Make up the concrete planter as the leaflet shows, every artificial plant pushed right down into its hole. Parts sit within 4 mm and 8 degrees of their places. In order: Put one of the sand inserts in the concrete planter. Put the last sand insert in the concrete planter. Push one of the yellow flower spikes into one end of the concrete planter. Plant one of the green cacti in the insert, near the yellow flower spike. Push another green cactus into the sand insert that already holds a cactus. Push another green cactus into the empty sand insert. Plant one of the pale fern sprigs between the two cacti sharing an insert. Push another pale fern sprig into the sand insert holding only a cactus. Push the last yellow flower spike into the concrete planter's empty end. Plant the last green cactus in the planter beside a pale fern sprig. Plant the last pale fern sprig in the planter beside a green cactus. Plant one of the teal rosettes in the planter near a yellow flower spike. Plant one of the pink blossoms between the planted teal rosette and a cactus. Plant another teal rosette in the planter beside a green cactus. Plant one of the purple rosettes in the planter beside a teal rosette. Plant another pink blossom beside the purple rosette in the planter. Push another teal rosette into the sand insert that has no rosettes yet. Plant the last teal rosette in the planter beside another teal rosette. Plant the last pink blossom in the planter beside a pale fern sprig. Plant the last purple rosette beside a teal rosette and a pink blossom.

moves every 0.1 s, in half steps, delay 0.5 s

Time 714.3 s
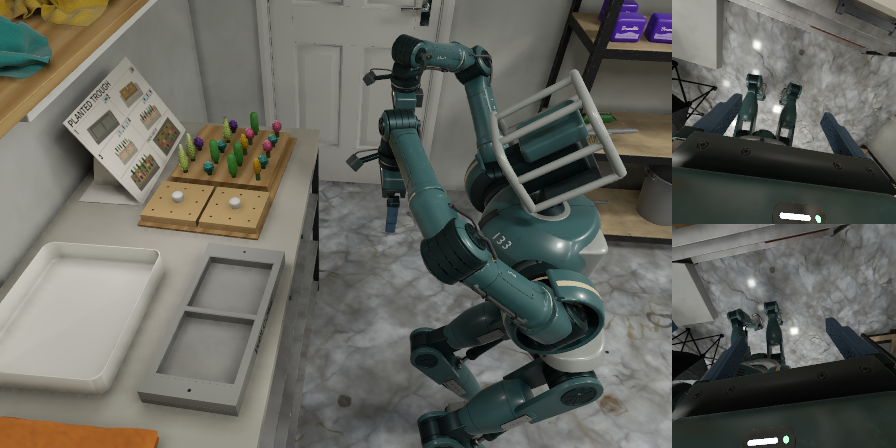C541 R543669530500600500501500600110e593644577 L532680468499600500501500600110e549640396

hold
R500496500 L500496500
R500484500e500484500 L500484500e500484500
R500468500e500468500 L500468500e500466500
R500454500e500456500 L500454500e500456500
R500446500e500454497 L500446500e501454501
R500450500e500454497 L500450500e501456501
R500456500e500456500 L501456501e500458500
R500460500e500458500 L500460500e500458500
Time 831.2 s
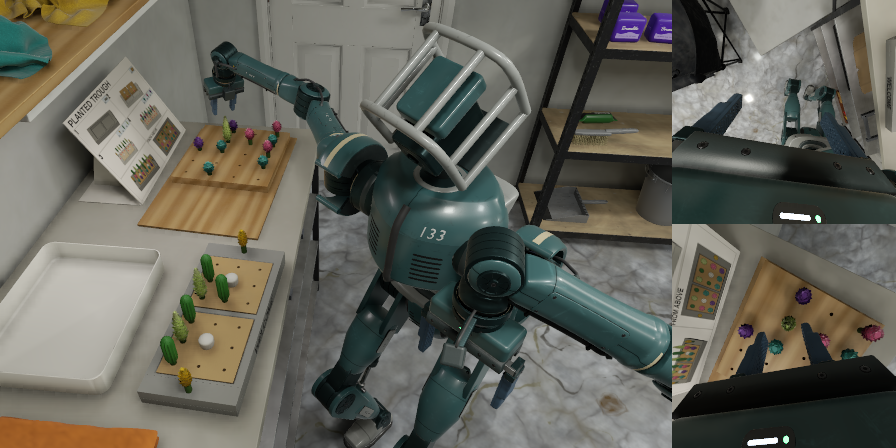C541 R414702615482594528585501553048e486663558 L546653350500600499430500571110e612632336

R500514500
R501534499
R501560499e510534501
R501576499
R500576500501500501500
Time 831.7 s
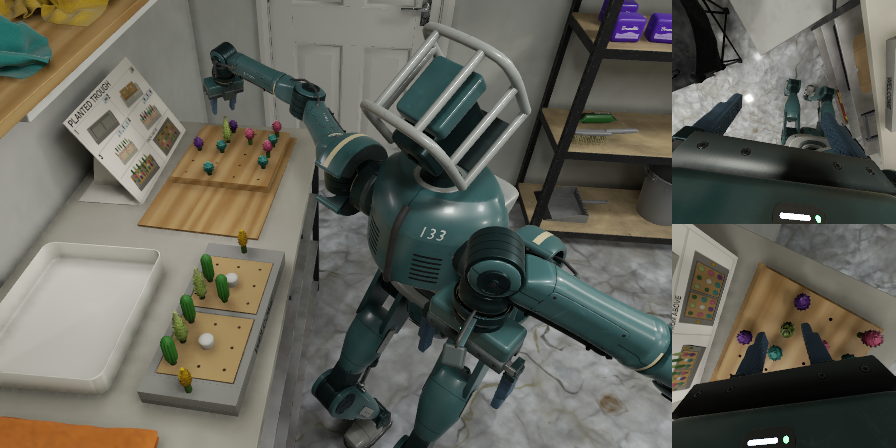C541 R414703617482594528585500552048e484663558 L546653350500600499430500571110e612632336

R500568500
R500548500
R500530500
R500516500
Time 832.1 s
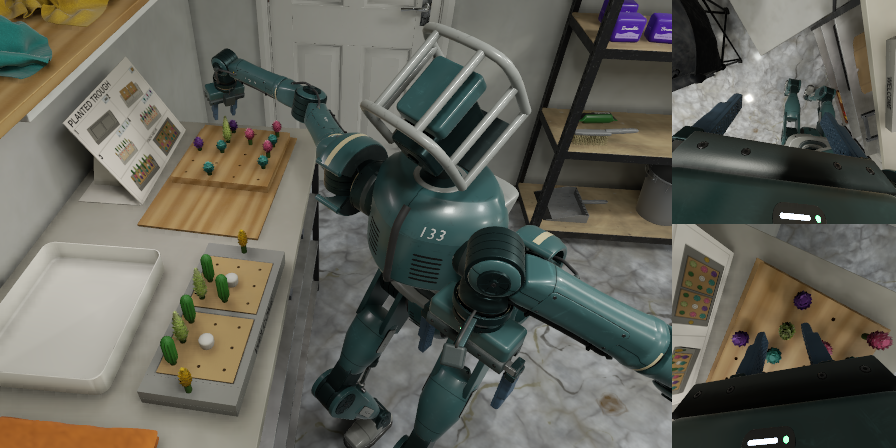C541 R414710617482594528585500552048e485666558 L546653350500600499430500571110e612632336

hold
hold
R499498499500500500460
R500500500500500500460
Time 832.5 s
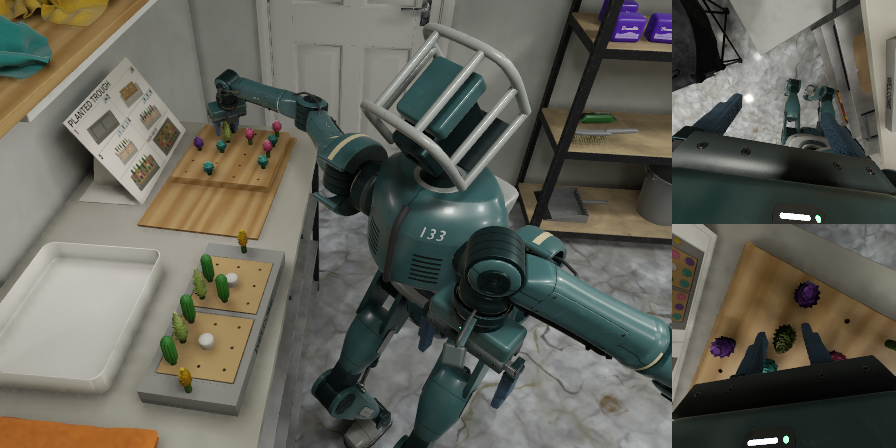C541 R414724617482594529585500552048e486672558 L546653350500600499430500571110e612632336

R500500500500500500460
R500500500500500500466
hold
hold
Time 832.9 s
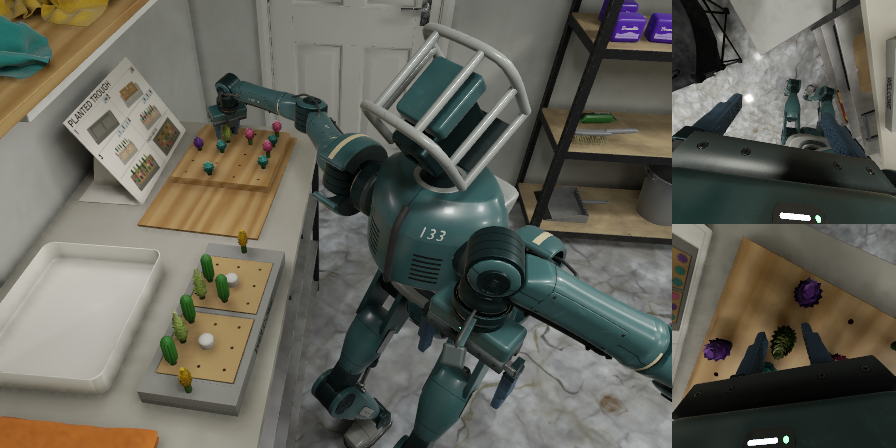C541 R414726617482594529585501552048e486673558 L546653350500600499430500571110e612632336

R500498500
R500484500
R501464499
R500438494500494500500e506482503
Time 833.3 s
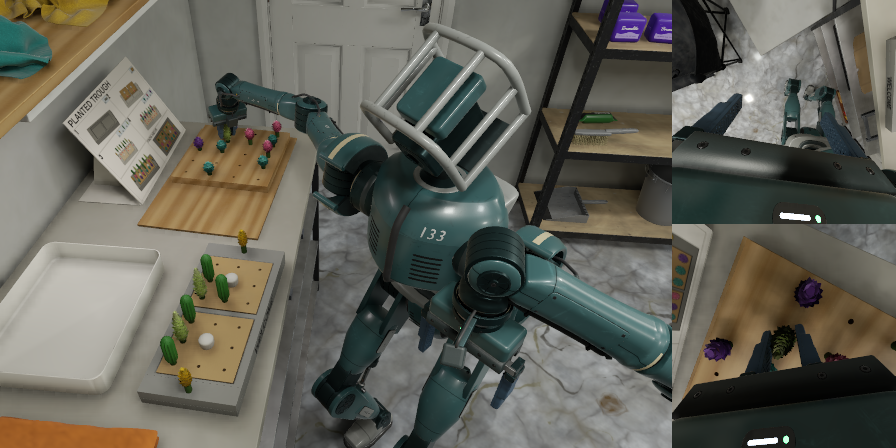C541 R414726617482594529585500552031e486673558 L546653350500600499430500571110e612632336

R503420486500488500500
R504418459500482500500
R508432429500476500500
R510460402500470500500e558502513
R511490390499466499500e557516508
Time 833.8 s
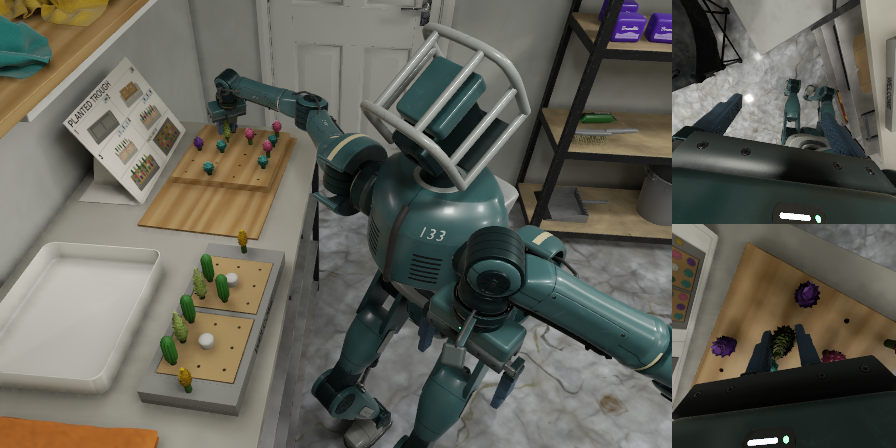C541 R414721616482594529585500553031e486671558 L546653350500600499430500571110e612632336

R511506384499462499500e551518506
R513510385499462499500e545514503
R511508387499460499500e540516500
R511508390499460499500e531512500
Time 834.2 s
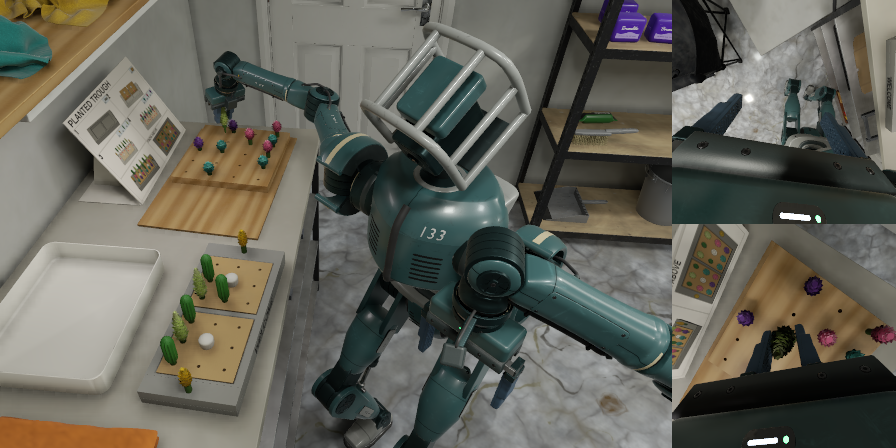C541 R415705606477594527576500564031e493666560 L546653350500600499430500571110e612632336

R511510395497460500500e521514499
R510510397499460499500e516512499
R510506397499460499500e510508499
R511508401499460499500e504508499
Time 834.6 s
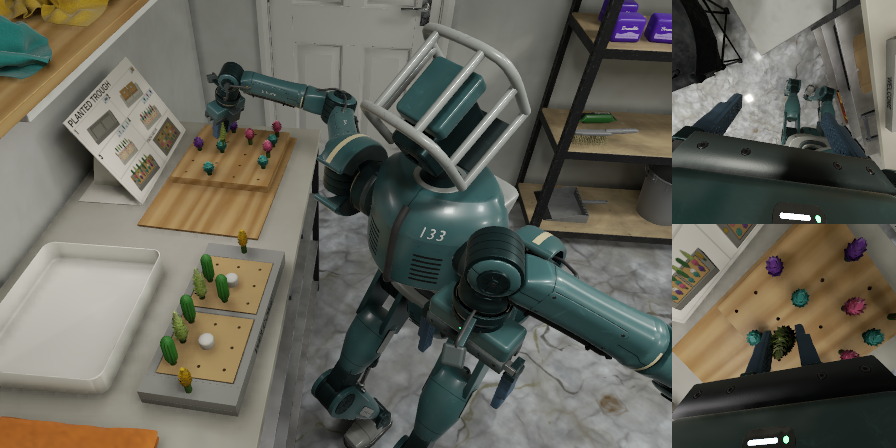C541 R417705582471594520557500582031e505670562 L546653350500600499430500571110e612632336

R511508401497460500500e501510499
R511508401497460500500e496508499
R510506402499462499500e493502501
R511504401500462500500e486504500
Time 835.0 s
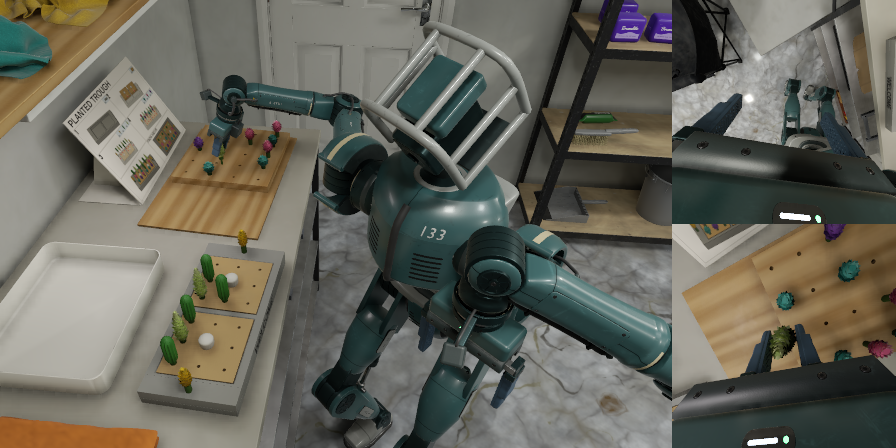C541 R419706561467594511531499595031e510672561 L546653350500600499430500571110e612632336

R511506398500460500500e476504499
R513506397500460500500e470504499
R513506394499460499500
R514506392499462499500
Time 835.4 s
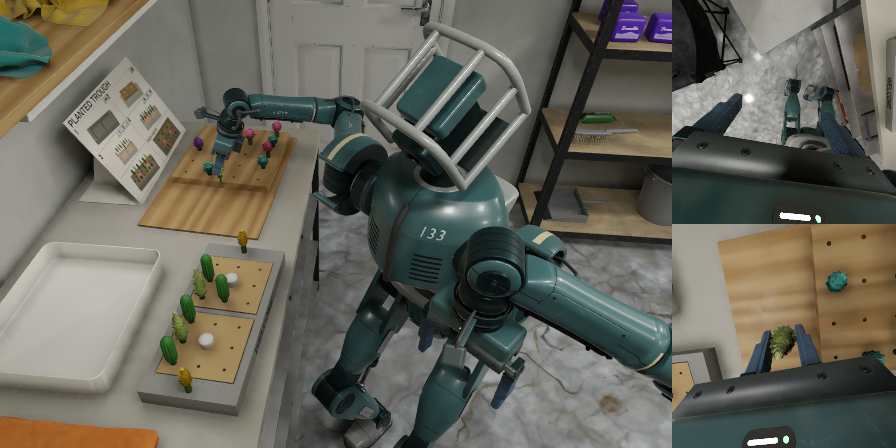C541 R422708540465594501503500600031e511674561 L546653350500600499430500571110e612632336

R515508388499462499500e445496496
R515508385500462500500e432496492
R515508383499464501500e422492485
R515508383500468500500e415488483
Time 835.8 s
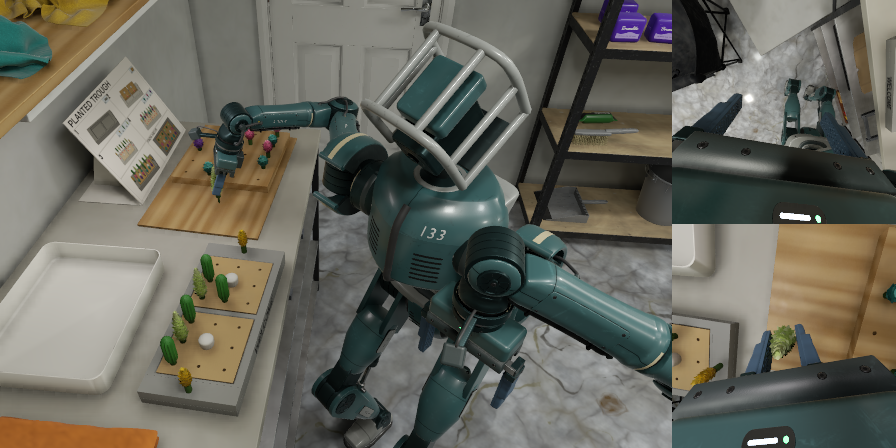C541 R424709519466594492475499597031e506674561 L546653350500600499430500571110e612632336

R514510395499474499500
R511512409499480499500
R510514436499486501500
R506512463499492501500
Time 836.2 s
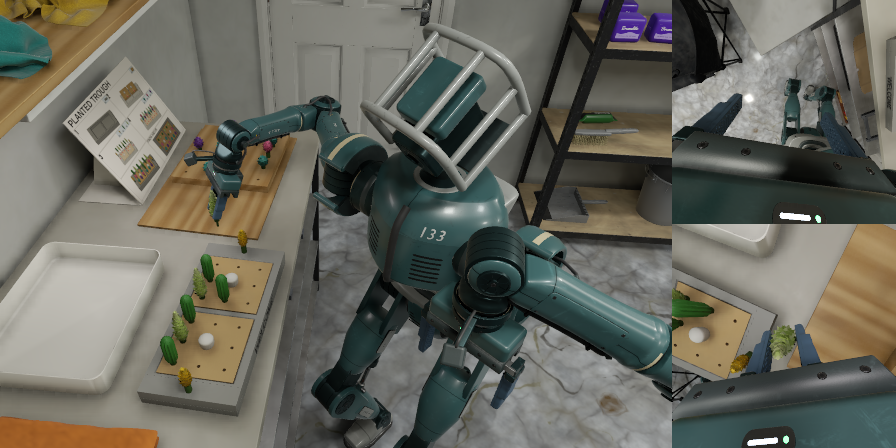C541 R427710495470594483449499586031e495673560 L546653350500600499430500571110e612632336

R503508486
hold
R500500500
hold
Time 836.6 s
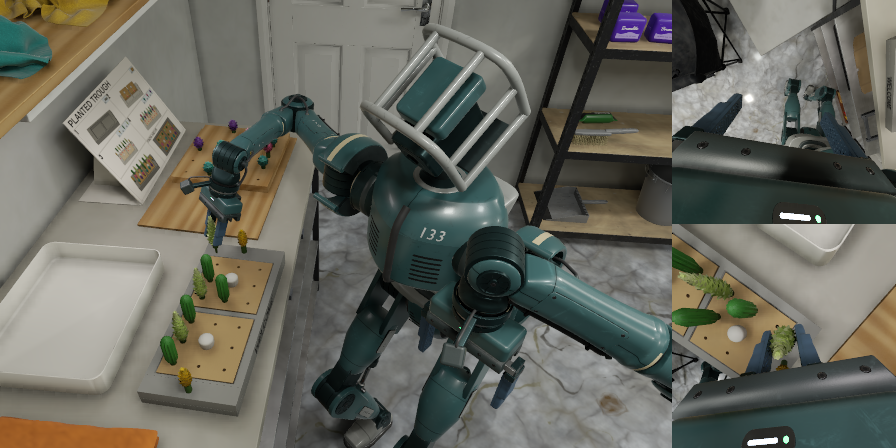C541 R429712475474594478435500576031e477670555 L546653350500600499430500571110e612632336

R500500500
R500508500
R497516500
R499520501
R500522500
R500524500
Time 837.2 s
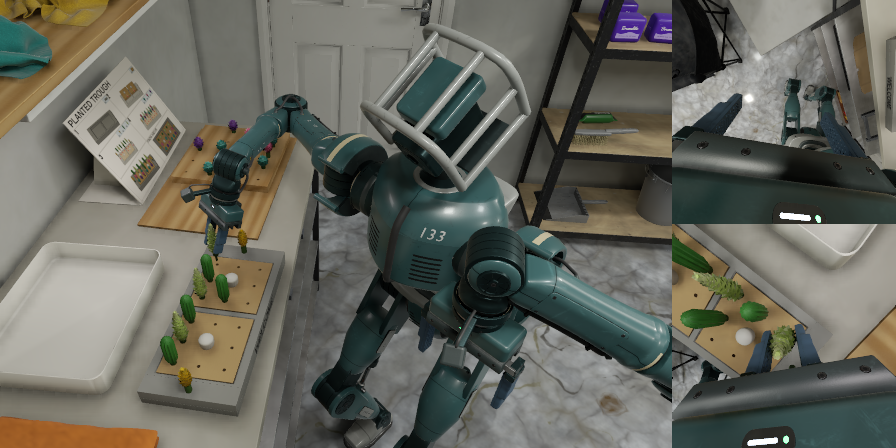C541 R430714472474594477434500575031e473669553 L546653350500600499430500571110e612632336

R500526500
R500524500
R500520500
hold
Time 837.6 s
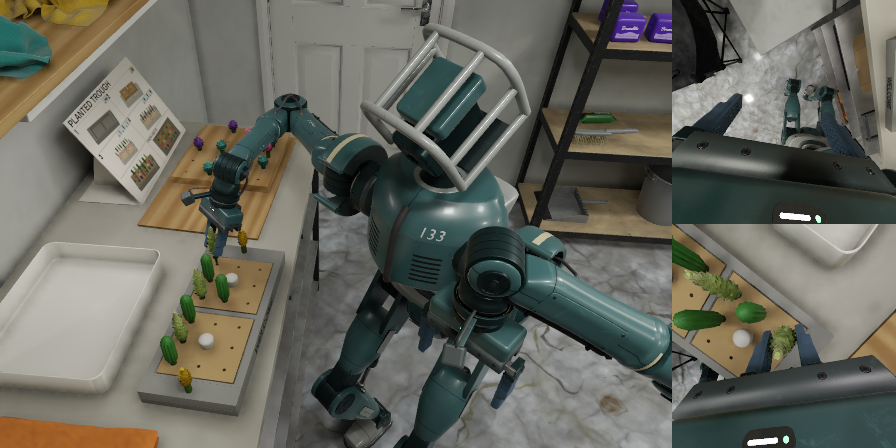C541 R430717472474594477434500575031e473668553 L546653350500600499430500571110e612632336

R500506500
hold
hold
R500506500501500499510
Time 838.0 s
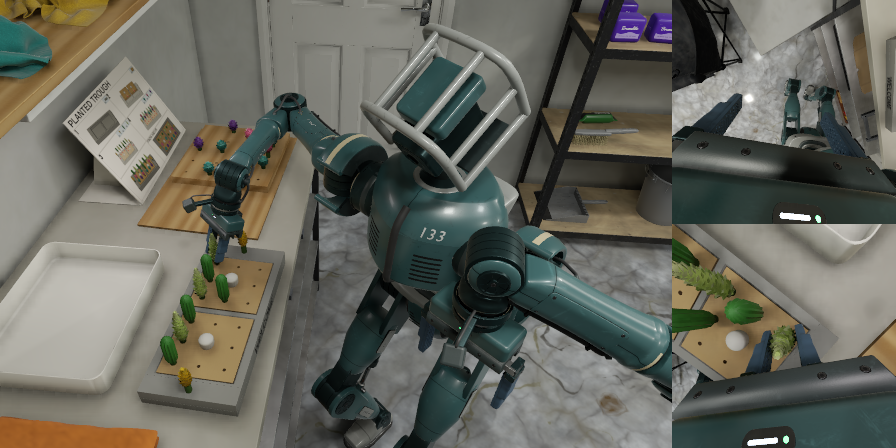C541 R430722472474594477434499575031e473668553 L546653350500600499430500571110e612632336

hold
hold
hold
R501488501e503508500
R500470500e504510504
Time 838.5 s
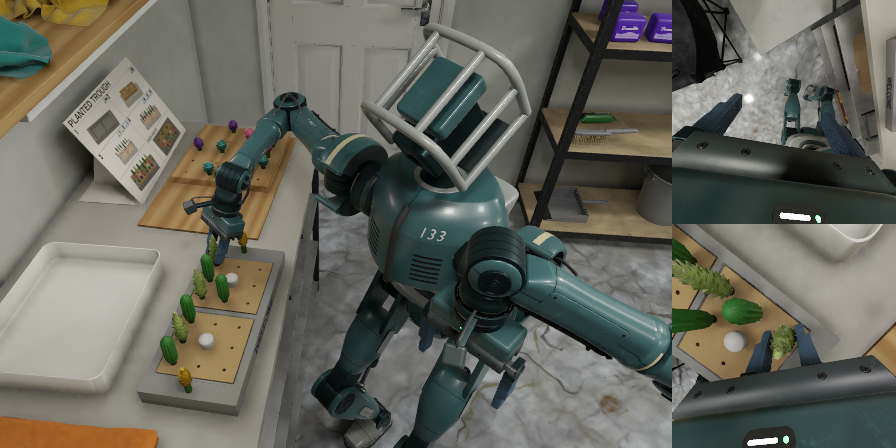C541 R430722471473594477434499575031e473668553 L546653350500600499430500571110e612632336

R499444499499500501500e503508503
R499418499e494506497
R499404501e486506492
R497400503501502499500
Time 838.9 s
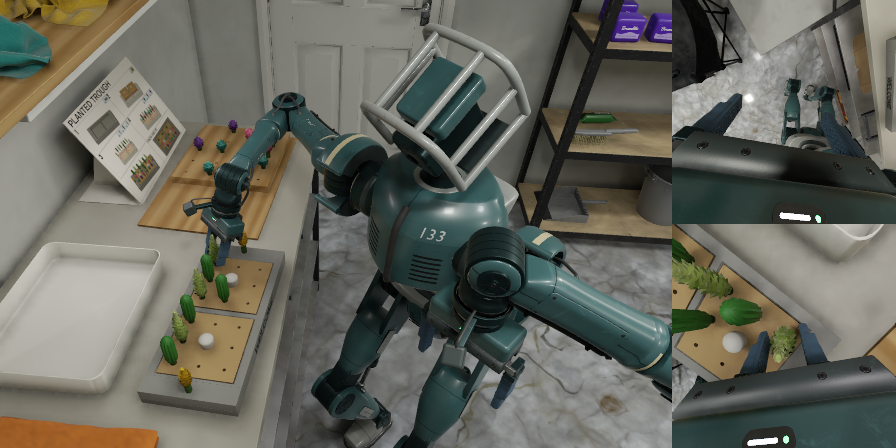C541 R430723471474594478434499575041e473667553 L546653350500600499430500571110e612632336

R496420518500508497500
R490454544500516494500
R482486572500524494500
R476508589500530492500e555514524
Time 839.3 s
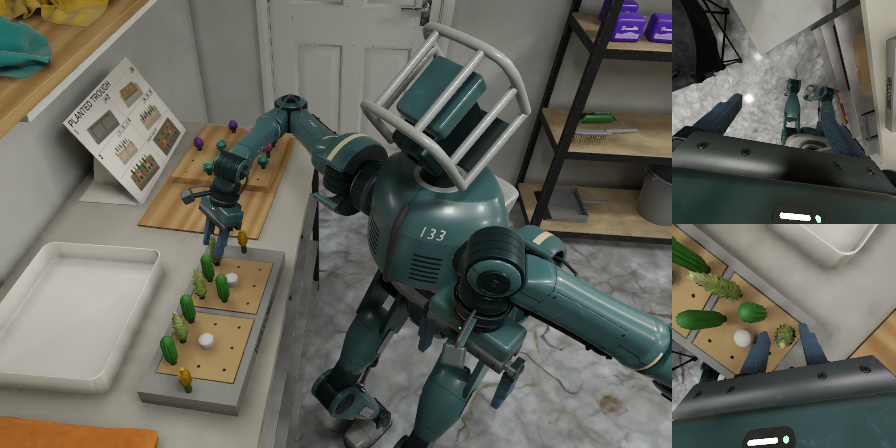C541 R430713471473594477434499575041e473669553 L546653350500600499430500571110e612632336

R475516599501534490500e558516524
R476518595501536490500e550512518
R479518589501538490500e538512513
R480516582501538490500
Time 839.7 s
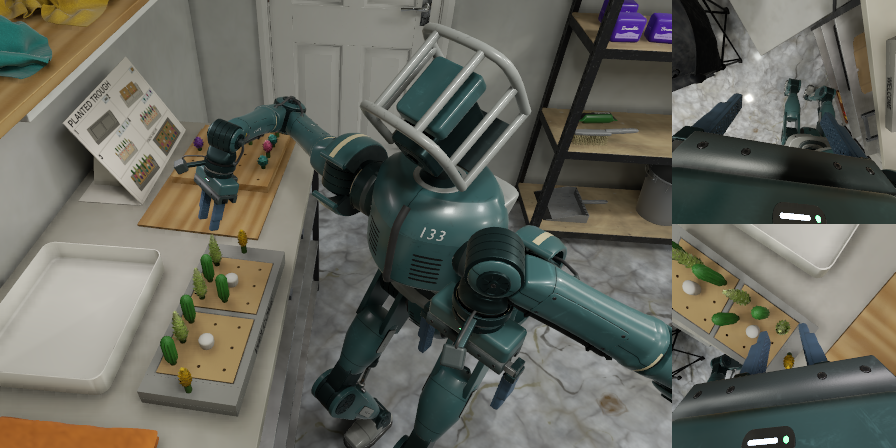C541 R429696476474594478438501578041e472670553 L546653349500600499430500571110e612632336

R482516581501536490500
R482514578501536490500
R482516578501536490500
R483514574501536490500e511500503
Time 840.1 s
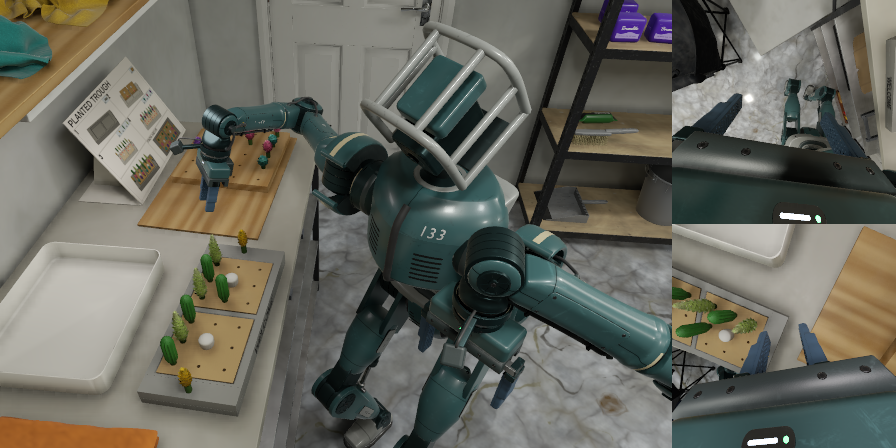C541 R424699495476596484458504591041e483673557 L546653350500600499430500571110e612632336

R485516575501536490509e506504500
R483516576500536492500
R482516578500536492500
R483514576501536490500
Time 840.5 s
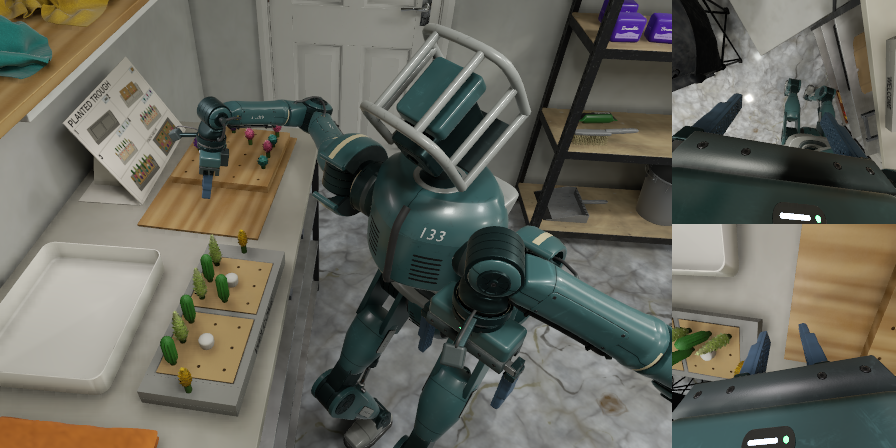C541 R420702512480598490484506599041e489673559 L546653350500600499430500571110e612632336

R482514578501536490500
R480516582501536490500e486494497
R479520589501538490500e482496496
R479522595501536490500e477494494
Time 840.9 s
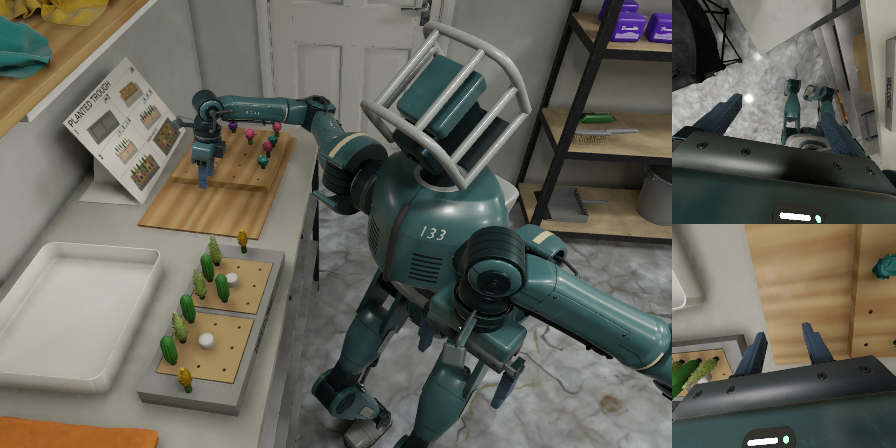C541 R417705528485599495510507599050e491673559 L546653350500600499430500571110e612632336

R479522595501532490500e472494492
R480522588501528493500
R483522568501520496500
R489518542501512499500
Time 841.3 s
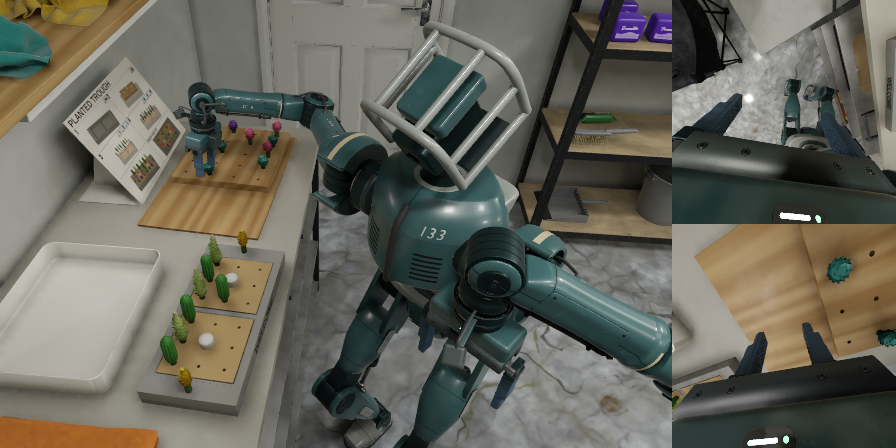C541 R413709545492600498536505593050e489671559 L546653350500600499430500571110e612632336

R493512521
hold
hold
R500500500
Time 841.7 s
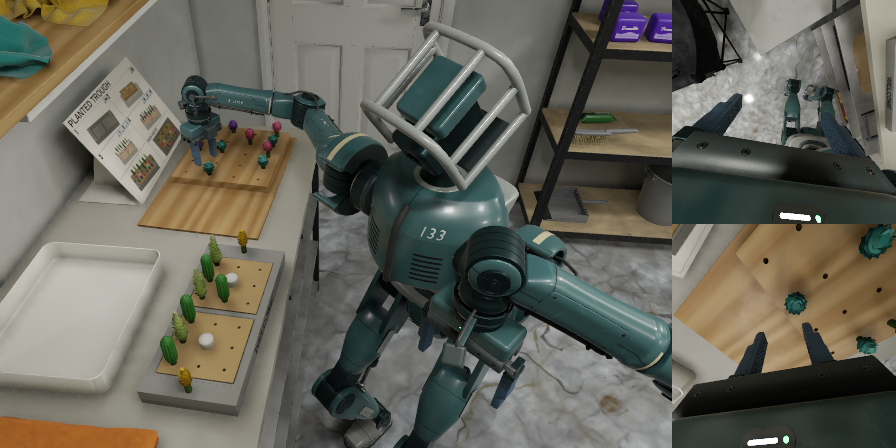C541 R409713564499600499558501582050e483669558 L546653350500600499430500571110e612632336

hold
R500506500
R503518500
R503532500
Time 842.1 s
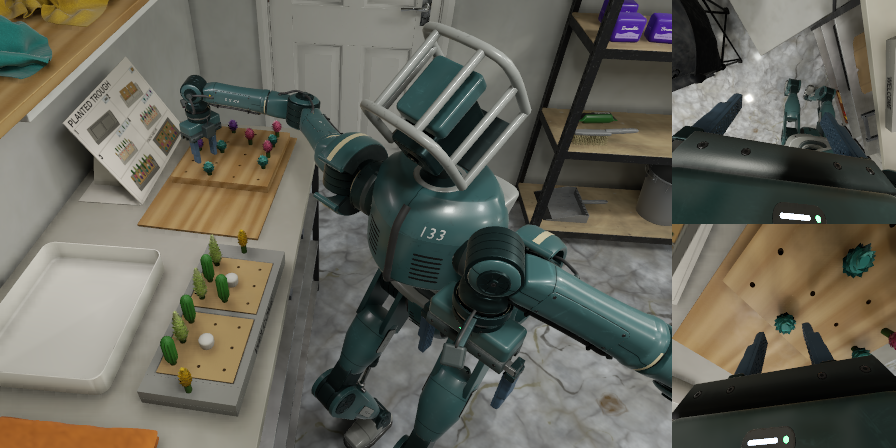C541 R407716570500600499562501579050e481669557 L546653350500600499430500571110e612632336

R501544501
R500544500e500512500
R500532500e497510500
R500518500e497506500
Re497502500
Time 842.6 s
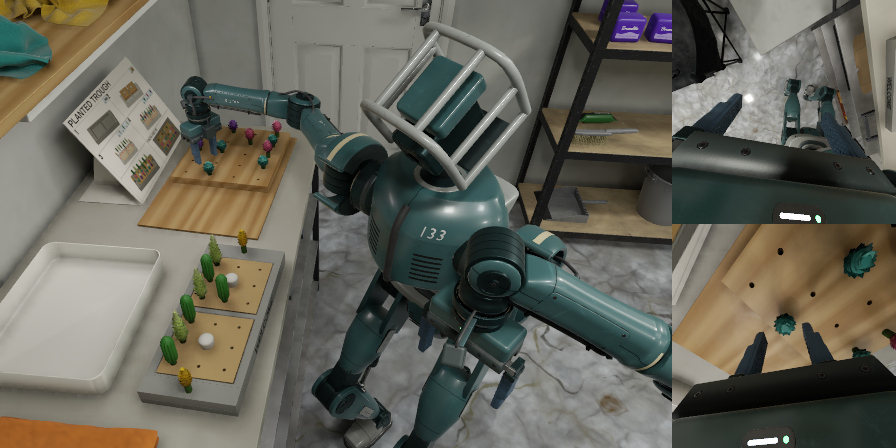C541 R407718570500600500562500579050e481669557 L546653350500600499430500571110e612632336

R500502500500500500500
hold
R500500500501500499460
R500500500500500500460
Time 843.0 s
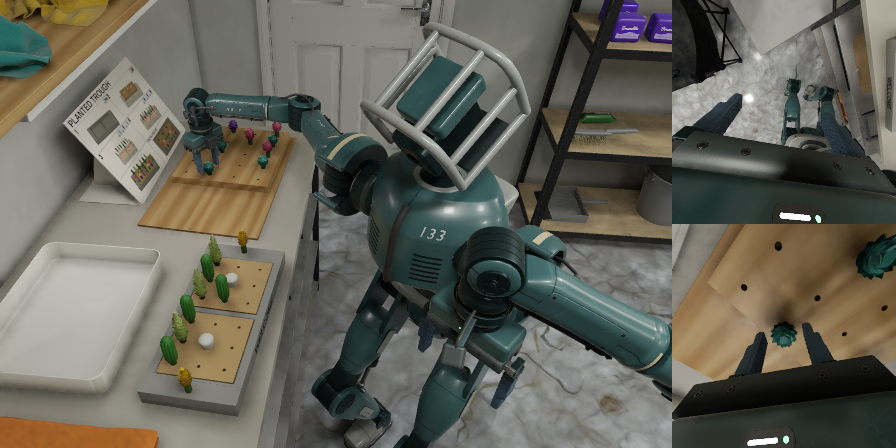C541 R408726570500600500562500579050e482671557 L546653350500600499430500571110e612632336

R500500500500500500460
R500500500500500500460
hold
hold
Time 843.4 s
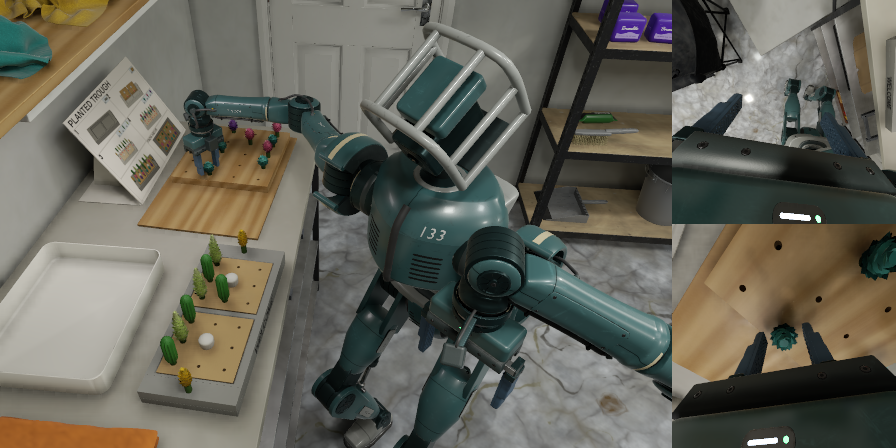C541 R408727570500600500562500579050e482671557 L546653350500600499430500571110e612632336

R500490500
R500476500
R501452499
R501430496e497490500
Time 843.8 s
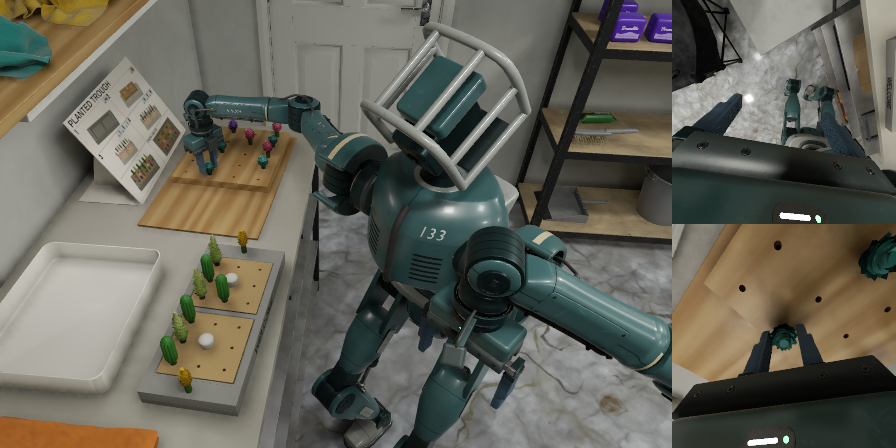C541 R408727570500600500562500579034e482671557 L546653350500600499430500571110e612632336

R503412486500496500500
R507402470500494500500e500466503
R511408449500494500500e508444503 Le500498500
R517422426499494499500e514434503
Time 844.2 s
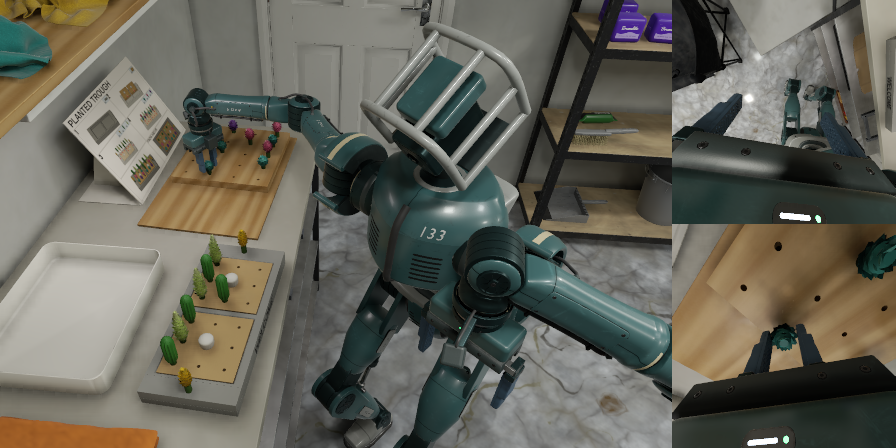C541 R408725570500600500562500579034e482671557 L546653350500600499430500571110e612632336

R520444409499492499500e518440501
R522462398499490499500e520446500
R525478392499490499500e514466500
R528490390499490499500
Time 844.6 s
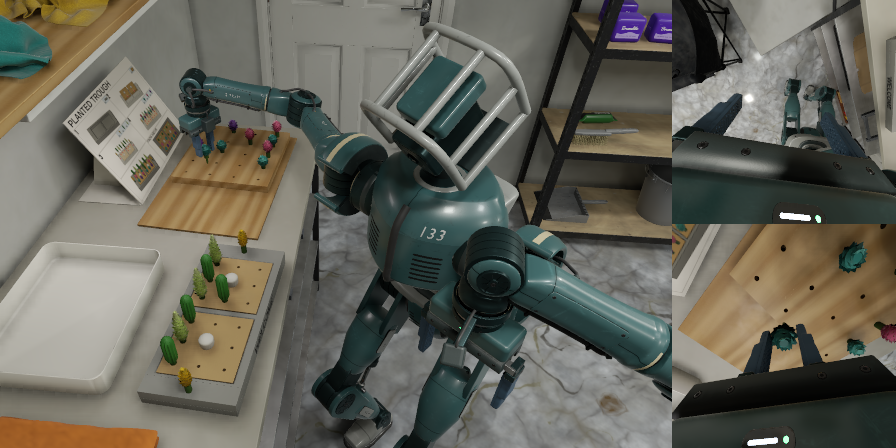C541 R408708567500600500560500580034e482667557 L546653350500600499430500571110e612632336

R525496387499490499500
R524498388499490499500
R525498387499490499500
R527498388497490500500
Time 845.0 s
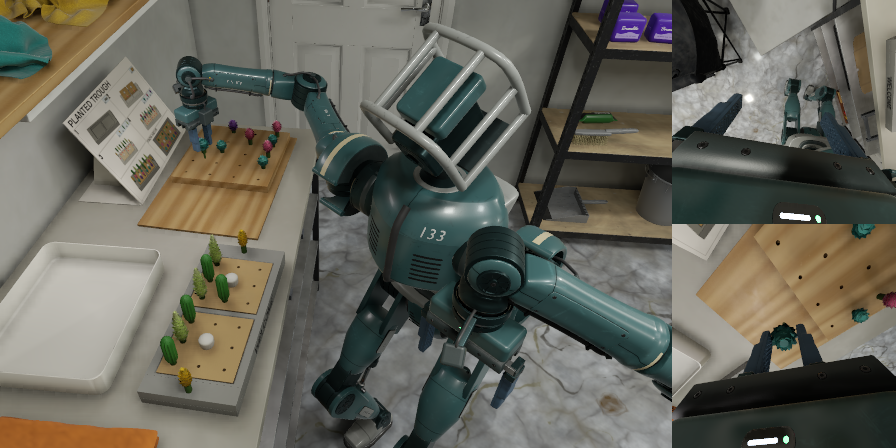C541 R412694549500600500555500583034e485654558 L546653350500600499430500571110e612632336

R527498388499488501500
R527496388500488500500e445516479
R527496388499488499500e435522472
R524496388497488500500
